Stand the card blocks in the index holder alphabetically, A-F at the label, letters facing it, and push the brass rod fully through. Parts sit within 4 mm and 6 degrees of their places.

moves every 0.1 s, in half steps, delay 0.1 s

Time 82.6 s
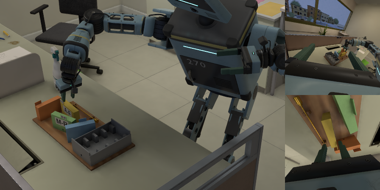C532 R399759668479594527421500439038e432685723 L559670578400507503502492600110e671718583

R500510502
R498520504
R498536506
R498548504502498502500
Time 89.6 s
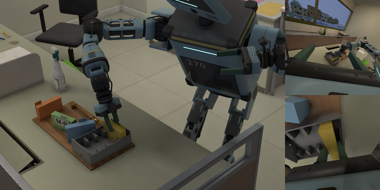C532 R457773622523594475575499566029e432689705 L559670578400507503502492600110e671718583

hold
hold
R500498500
hold
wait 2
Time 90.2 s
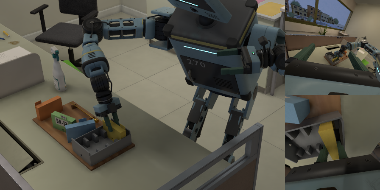C532 R457773622523594475575499566029e432689705 L559670578400507503502492600110e671718583

R500500500500500500510
R500500500500500500508
R500502500
hold
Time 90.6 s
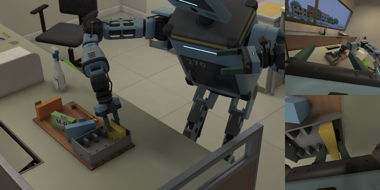C532 R457773622523594475575499566037e432689705 L559670578400507503502492600110e671718583

hold
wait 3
R500490502
R500476502
R498450502
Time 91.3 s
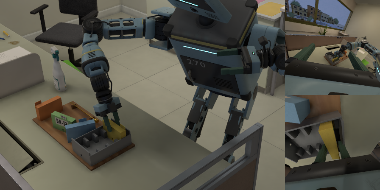C532 R457771622523594475575499566037e432689706 L559670578400507503502492600110e671718583

R496430502502496502500
R484428505506484506500
R467438510511470513500
R449460515517456521500
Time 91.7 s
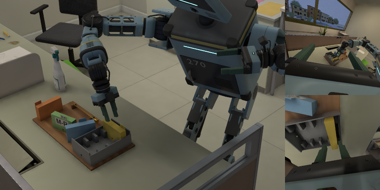C532 R453756624521596481567500574037e432683707 L559670578400507503502492600110e671718583

R437480516520446527500e508470468
R431496515518442531500
R427504513514440535500
R427508513510440537500
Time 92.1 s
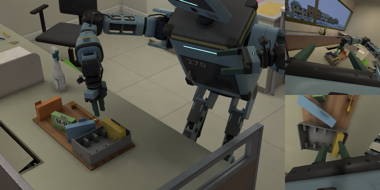C532 R438754627502600499530500596037e433679702 L559670578400507503502492600110e671718583

R427508511508442537500
R427510509504442536500
R431512505498446534500
R444516504496454528500
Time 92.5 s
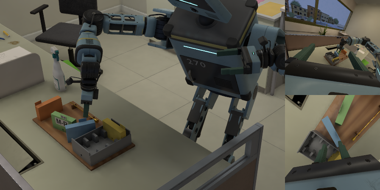C532 R422756629476597497487500599037e433679704 L559670578400507503502492600110e671718583

R458518503495464522500
R474522502497478514500
R488520499498490506500e495520508
R496512500
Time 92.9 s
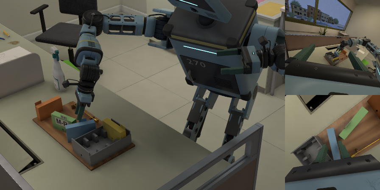C532 R416760629467594489468499595037e432682707 L559670578400507503502492600110e671718583

hold
hold
hold
hold
R500508500500500502500
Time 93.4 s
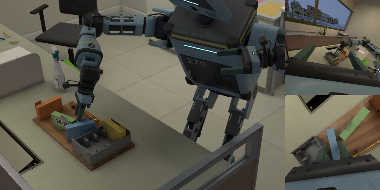C532 R416761629467594489468500595037e432683708 L559670578400507503502492600110e671718584

R500520500
R500534500
R498544500
R500546500
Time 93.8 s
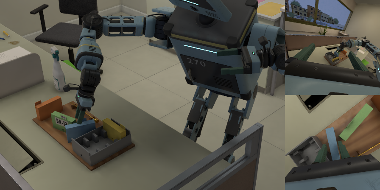C532 R416768630466594489468499595037e432686706 L559670578400507503502492600110e671718584

R500542500
R500532500
R500520498
R500510500
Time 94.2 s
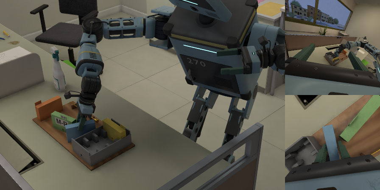C532 R416775629466594489468499595037e432689704 L559670578400507503502492600110e671718584

hold
R500500500
R500500500500500500484
hold
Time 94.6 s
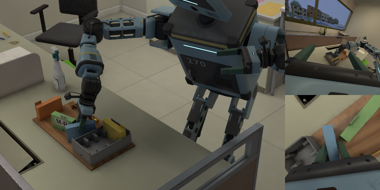C532 R416775630466593489468500595034e432689704 L559670578400507503502492600110e671718584

hold
hold
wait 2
R500488500
R500472500e500484502
